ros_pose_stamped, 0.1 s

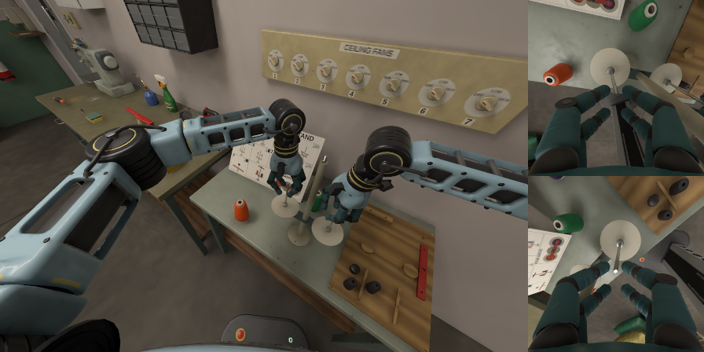R 401 -161 259, 7 12 -99, -97 -21 -9, 14, tips 18 -16 131, 19 15 131, -19 15 131, -19 -15 131. L 471 -35 258, -6 -10 -99, -32 -94 12, 15, tips 19 16 131, 19 -15 131, -19 -16 131, -19 16 131. Base. Camera 133 5 672, 68 6 -74, 8 -100 0
right_pose: {position: {x: 0.4013, y: -0.1606, z: 0.2587}, orientation: {x: -0.777, y: 0.626, z: 0.011, w: 0.067}}
right_gripper: {position: 0.0145}
right_thumb: {thumb_x: 0.0184, thumb_y: -0.0155, thumb_z: 0.1308}
right_index: {index_x: 0.0186, index_y: 0.0151, index_z: 0.1307}
right_middle: {middle_x: -0.0186, middle_y: 0.0151, middle_z: 0.1307}
right_ring: {ring_x: -0.0186, ring_y: -0.0148, ring_z: 0.1307}
left_pose: {position: {x: 0.4713, y: -0.0354, z: 0.2578}, orientation: {x: 0.985, y: -0.163, z: -0.022, w: 0.055}}
left_gripper: {position: 0.0149}
left_thumb: {thumb_x: 0.0186, thumb_y: 0.0158, thumb_z: 0.1311}
left_index: {index_x: 0.0186, index_y: -0.0153, index_z: 0.1311}
left_middle: {middle_x: -0.0186, middle_y: -0.0156, middle_z: 0.1312}
left_ring: {ring_x: -0.0186, ring_y: 0.0155, ring_z: 0.1313}
base: {forward: 0.0000, left: 0.0000, turn_left: 0.000}

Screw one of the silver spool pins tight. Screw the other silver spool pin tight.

right_pose: {position: {x: 0.3916, y: -0.1664, z: 0.2571}, orientation: {x: -0.932, y: 0.357, z: -0.005, w: 0.065}}
right_gripper: {position: 0.0146}
right_thumb: {thumb_x: 0.0184, thumb_y: -0.0156, thumb_z: 0.1307}
right_index: {index_x: 0.0186, index_y: 0.0150, index_z: 0.1306}
right_middle: {middle_x: -0.0186, middle_y: 0.0150, middle_z: 0.1305}
right_ring: {ring_x: -0.0186, ring_y: -0.0142, ring_z: 0.1307}
left_pose: {position: {x: 0.4712, y: -0.0466, z: 0.2592}, orientation: {x: 0.987, y: 0.151, z: -0.039, w: 0.045}}
left_gripper: {position: 0.0150}
left_thumb: {thumb_x: 0.0186, thumb_y: 0.0161, thumb_z: 0.1312}
left_middle: {middle_x: -0.0186, middle_y: -0.0155, middle_z: 0.1315}
left_ring: {ring_x: -0.0186, ring_y: 0.0155, ring_z: 0.1314}
base: {forward: -0.0002, left: -0.0001, turn_left: 0.000}
